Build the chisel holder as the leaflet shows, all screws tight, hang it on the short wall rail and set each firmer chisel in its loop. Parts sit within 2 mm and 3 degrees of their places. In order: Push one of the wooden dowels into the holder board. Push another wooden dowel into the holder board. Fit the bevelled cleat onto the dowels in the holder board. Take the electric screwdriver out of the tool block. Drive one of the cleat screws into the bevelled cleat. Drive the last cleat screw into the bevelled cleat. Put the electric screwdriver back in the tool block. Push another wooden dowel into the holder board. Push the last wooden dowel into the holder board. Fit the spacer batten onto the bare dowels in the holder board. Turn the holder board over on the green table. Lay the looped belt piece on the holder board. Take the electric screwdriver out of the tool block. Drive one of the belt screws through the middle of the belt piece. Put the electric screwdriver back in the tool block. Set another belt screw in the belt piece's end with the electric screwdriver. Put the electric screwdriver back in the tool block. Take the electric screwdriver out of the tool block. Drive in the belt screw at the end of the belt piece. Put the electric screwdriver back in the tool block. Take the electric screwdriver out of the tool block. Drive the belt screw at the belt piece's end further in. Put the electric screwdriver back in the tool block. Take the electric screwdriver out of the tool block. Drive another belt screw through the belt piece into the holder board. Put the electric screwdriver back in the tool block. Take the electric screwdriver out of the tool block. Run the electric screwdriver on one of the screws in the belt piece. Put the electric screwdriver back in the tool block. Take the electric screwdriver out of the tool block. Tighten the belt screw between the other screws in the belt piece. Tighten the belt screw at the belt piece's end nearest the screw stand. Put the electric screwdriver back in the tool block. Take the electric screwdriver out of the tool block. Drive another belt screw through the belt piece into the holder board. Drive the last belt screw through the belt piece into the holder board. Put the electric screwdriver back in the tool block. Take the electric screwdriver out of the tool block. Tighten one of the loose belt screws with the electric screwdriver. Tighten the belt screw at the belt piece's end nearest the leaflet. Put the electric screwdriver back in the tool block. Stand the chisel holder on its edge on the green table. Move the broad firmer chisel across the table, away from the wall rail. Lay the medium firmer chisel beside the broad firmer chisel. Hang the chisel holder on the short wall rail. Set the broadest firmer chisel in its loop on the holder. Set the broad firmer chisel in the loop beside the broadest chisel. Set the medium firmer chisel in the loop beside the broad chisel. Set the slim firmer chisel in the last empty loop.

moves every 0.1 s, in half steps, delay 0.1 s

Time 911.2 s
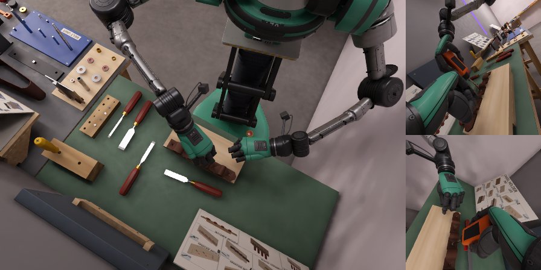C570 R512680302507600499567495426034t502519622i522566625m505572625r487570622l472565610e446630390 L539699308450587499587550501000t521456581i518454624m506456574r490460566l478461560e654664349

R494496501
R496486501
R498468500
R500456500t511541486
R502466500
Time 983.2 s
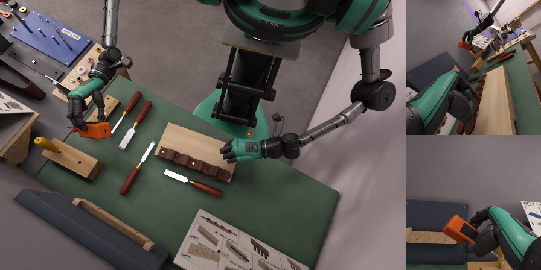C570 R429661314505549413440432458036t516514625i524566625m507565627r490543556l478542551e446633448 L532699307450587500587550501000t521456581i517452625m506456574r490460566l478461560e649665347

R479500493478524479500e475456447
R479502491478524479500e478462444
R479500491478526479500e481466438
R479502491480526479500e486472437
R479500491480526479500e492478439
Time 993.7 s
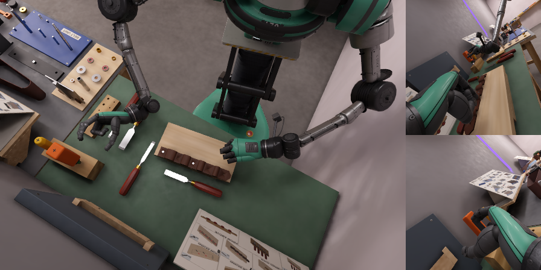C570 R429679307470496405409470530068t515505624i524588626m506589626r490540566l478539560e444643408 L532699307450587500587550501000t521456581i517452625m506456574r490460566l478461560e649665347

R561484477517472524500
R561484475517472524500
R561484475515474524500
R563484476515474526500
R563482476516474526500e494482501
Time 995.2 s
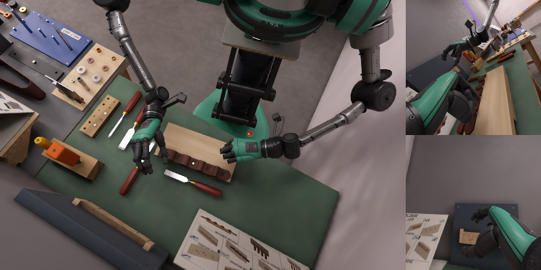C570 R480668287527542414457425450068t515505624i524588626m506589626r490540566l478539560e441633408 L532699307450587500587550501000t521456581i517452625m506456574r490460566l478461560e649665346

R562480473517474524500e502480472
R562480471517474524500
R564480472519474525500
R566482474519474525500
R567480475517474524500
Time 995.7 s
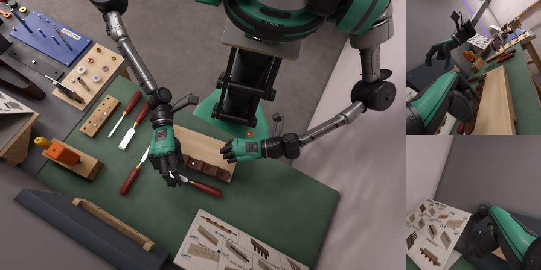C570 R497664280534562430488429431068t515505624i524588626m506589626r490540566l478539560e442628401 L532699307450587500587550501000t521456581i517452625m506456574r490460566l478461560e649665347

R568480473517474524500e516438438
R568480473516474526500e527412426
R566480472516474526500e538394425
R566482472517474524500e556384425
R566480470517476524500e575384425
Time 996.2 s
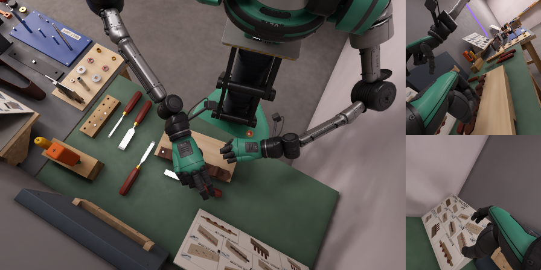C570 R515660273533579448520441422068t515505624i524588626m506589626r490540566l478539560e447611384 L532699307450587500587550501000t521456581i517452625m506456574r490460566l478461560e649665347

R564480472516476526500e585396433
R564482472516474526500
R566482472516474526500
R563482476517476524500
R542488485510486517500e551476475
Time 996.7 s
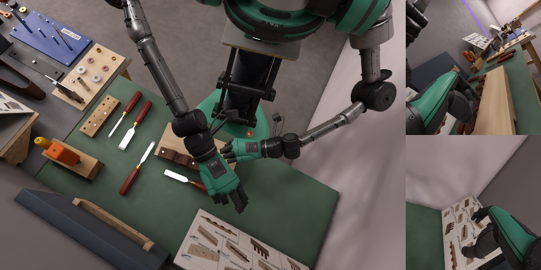C570 R531656266523592468550461423068t515505624i524588626m506589626r490540566l478539560e468588368 L532699307450587500587550501000t521456581i517452625m506456574r490460566l478461560e649665346

Re517496490
R500498500
hold
hold
hold
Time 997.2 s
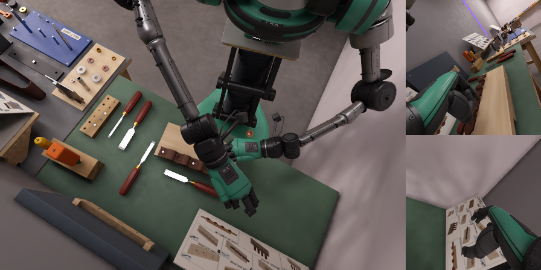C570 R534655265520594472555466424068t515505624i524588626m506589626r490540566l478539560e474585364 L532699307450587500587550501000t521456581i517452625m506456574r490460566l478461560e649665346

B500497502
B500488509
B501475518
B502462526
B502453532
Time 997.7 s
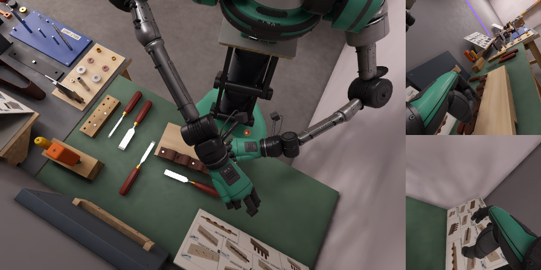C570 R535655265520594473558466426068t515505624i524588626m506589626r490540566l478539560e471585363 L530699307449586498586551504000t521456581i517452625m506456574r490460566l478461560e646665350

B502448536
B503447537
B503450535
B502458530
B501468523
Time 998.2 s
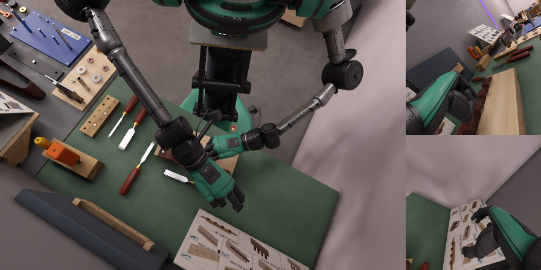C570 R525655267524594475566466434068t515505624i524588626m506589626r490540566l478539560e452585355 L516699308451587492585550515000t521456581i517452625m506456574r490460566l478461560e627665364

B501481514
hold
hold
hold
hold
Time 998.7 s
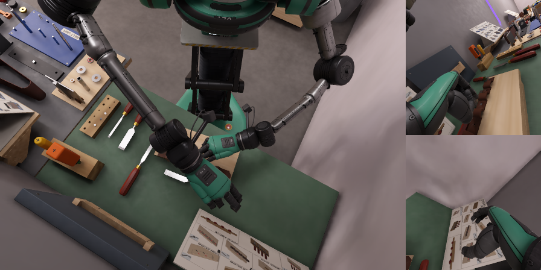C570 R524655267525594476569466436068t515505624i524588626m506589626r490540566l478539560e446585352 L513699307451587490585550518000t521456581i517452625m506456574r490460566l478461560e620665369

hold
hold
Rt500499500i499503500r500500501
Rt500494500i499508500m500505500r500496510l501498503
Rt500488500i498514500m499511500r498509538l502497521
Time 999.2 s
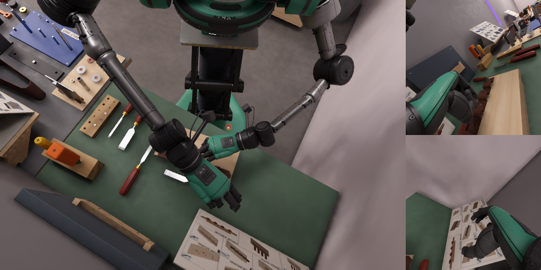C570 R524655267525594476569466436070t515504624i524590626m506589626r490540567l478539560e445585352 L513699307451587490585550518000t521456581i517452625m506456574r490460566l478461560e620665369

Rt500485499i498513499m498515500r497537553l498520544
Ri498508498m498512499r496564541l491555541
Rt500495499r499552516l491560520
Rm500503500l495542497
Rr501512498l500517494
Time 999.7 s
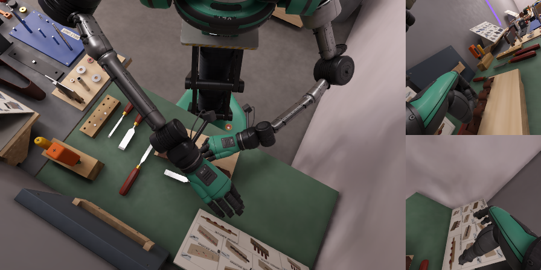C570 R524655267525594476569466436096t515488623i521603625m504606625r487598623l471592608e446585352 L513699307451587490585550518000t521456581i517452625m506456574r490460566l478461560e620665369

R498500501t500502501i500499500m500497500r500502499l502497501
R462500512501498502500t500508501i500494500m500490500r500493499
R419502520505494505500t500511501i500491500m500488500r500490499l500496502e426522528
R393502527505494505500t500512501i500492499m500489500r500496500l499500500e400538541
R387506527506494508500t500509502i500501500m500499500r500498500l499503499e401550545
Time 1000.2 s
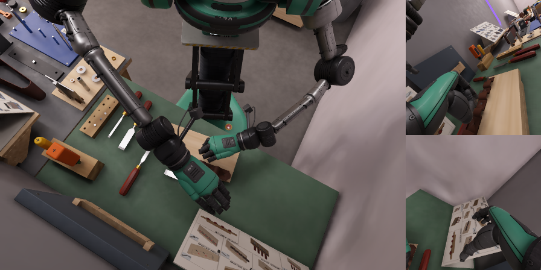C570 R514656269523595478571468437083t515496624i521593626m504596625r487595621l473593608e439587355 L514699307451587490585550518000t521456581i517452625m506456574r490460566l478461560e620665369

R387504527506494508500t500494499i500501500m500499500r500498500l500499500e411554549
R389506528506492508500t500496498i500499500m500498500r500496500l500499500
R389504528506492508500
R391502528506494508500t500501499l500501500
R388504530506494508500t500503500e455520553
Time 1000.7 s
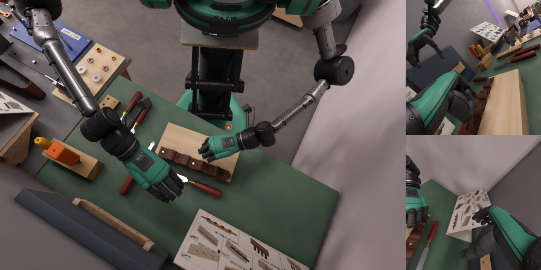C570 R484657277518597484576476440078t515499625i521592626m504592625r487592622l472593608e417599368 L513699307451587490585550518000t521456581i517452625m506456574r490460566l478461560e620665369

R388504530506492508500t500510501i500497500m500497500e464514547
R389502528506492508500t501524500i500489500m500493499
R389506528506494508500t500499500i500501500m500501500
R389504528506494508500t499493499
R389504528506492508500t499489499i500506499e485508531
